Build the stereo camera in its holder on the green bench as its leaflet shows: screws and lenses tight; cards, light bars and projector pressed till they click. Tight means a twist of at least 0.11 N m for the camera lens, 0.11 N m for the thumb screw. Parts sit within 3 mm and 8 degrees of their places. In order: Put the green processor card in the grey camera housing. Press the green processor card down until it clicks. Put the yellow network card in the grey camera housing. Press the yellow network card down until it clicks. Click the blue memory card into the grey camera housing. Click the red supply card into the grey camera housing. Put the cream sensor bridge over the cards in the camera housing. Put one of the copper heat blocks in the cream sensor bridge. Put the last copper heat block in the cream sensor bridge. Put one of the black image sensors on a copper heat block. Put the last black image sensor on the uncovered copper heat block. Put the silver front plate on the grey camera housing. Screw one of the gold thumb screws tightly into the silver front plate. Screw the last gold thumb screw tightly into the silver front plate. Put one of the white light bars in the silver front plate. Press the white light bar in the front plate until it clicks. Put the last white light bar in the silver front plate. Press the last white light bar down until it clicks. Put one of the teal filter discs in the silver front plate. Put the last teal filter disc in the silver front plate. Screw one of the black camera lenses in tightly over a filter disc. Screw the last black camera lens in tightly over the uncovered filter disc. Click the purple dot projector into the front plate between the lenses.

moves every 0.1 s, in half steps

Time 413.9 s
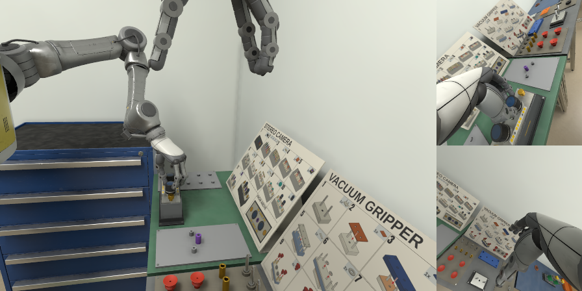C519 R497502334500600500598500518104t509490633i525612635m507613635r489613631e432492264 L466600446501600501410500544023t515469634i526430635m507430635r489455562e416496523

L498498500498622500500t502473491r500498499
L498498500498620500500t502473491e535482463
L496498500498620500500t502473491
L496496498500620500500t502473491e554526452
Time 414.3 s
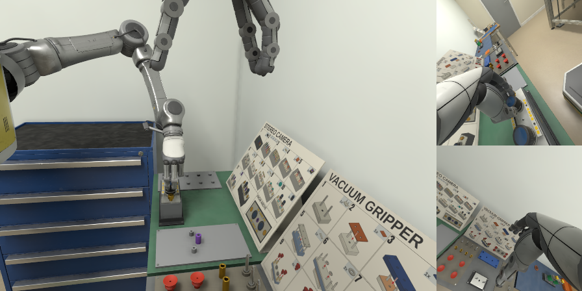C519 R498502334500600500598500518104t509490633i525612635m507613635r489613631e432492264 L466600446502600500488500599023t515469634i526429635m507430635r489453560e421492517

L496498500500620502500t502473490e558542448
L498498502502620502500t502472490
L496498500502620502500t502473490
L496498500502620500500t502473490e561534418
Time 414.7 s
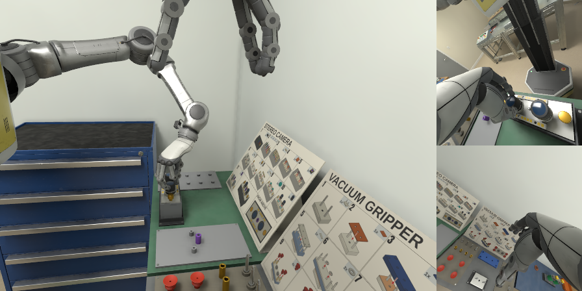C519 R498502334500600500598500518104t509490633i525612635m507613635r489613631e432492264 L466600445501600499569500573023t515469634i526429635m507430635r489453560e432498504

L496498500502620500500t502473490
L496498502504618500500t502473490
L496498502504620500500t502473490
L498498502504620500500t502473490
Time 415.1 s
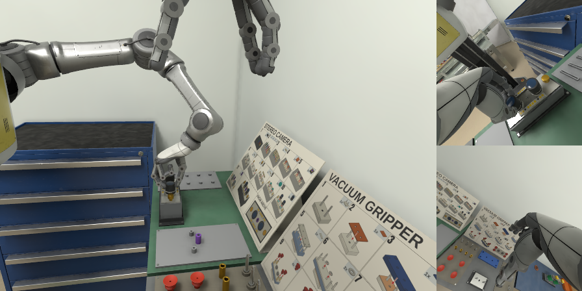C519 R498503334500600500598500518104t509490633i525612635m507613635r489613631e432492264 L466600445501600498600499493023t515469634i526429635m507430635r489453560e441500487

L498498502504616500500t502473490e523472419
L498498502504596500500t501473490
L498498502502574500500t501473491
L498498504502554500500t501473491
